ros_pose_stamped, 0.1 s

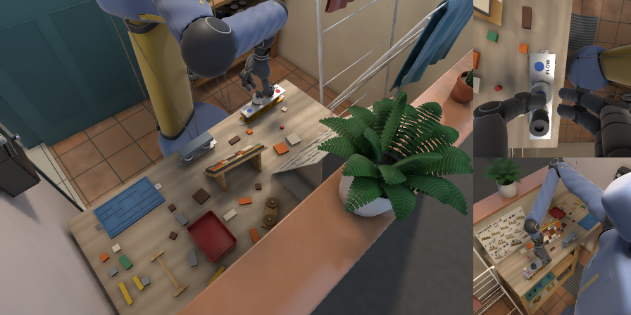R 465 -226 125, -7 1 -100, -89 45 7, 18, tips 0 -21 159, 15 20 160, -15 19 160. Base. Camera 722 -1112 1009, -19 51 -84, 93 36 1
pose: {position: {x: 0.4649, y: -0.2265, z: 0.1247}, orientation: {x: 0.523, y: -0.852, z: -0.024, w: 0.028}}
gripper: {position: 0.0179}
thumb: {thumb_x: 0.0000, thumb_y: -0.0210, thumb_z: 0.1586}
index: {index_x: 0.0152, index_y: 0.0197, index_z: 0.1603}
middle: {middle_x: -0.0152, middle_y: 0.0193, middle_z: 0.1599}
base: {forward: 0.0000, left: 0.0000, turn_left: 0.000}

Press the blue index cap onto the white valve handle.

pose: {position: {x: 0.4656, y: -0.2266, z: 0.1185}, orientation: {x: 0.523, y: -0.852, z: -0.023, w: 0.027}}
gripper: {position: 0.0178}
thumb: {thumb_x: 0.0000, thumb_y: -0.0209, thumb_z: 0.1586}
index: {index_x: 0.0152, index_y: 0.0195, index_z: 0.1603}
middle: {middle_x: -0.0152, middle_y: 0.0194, middle_z: 0.1599}
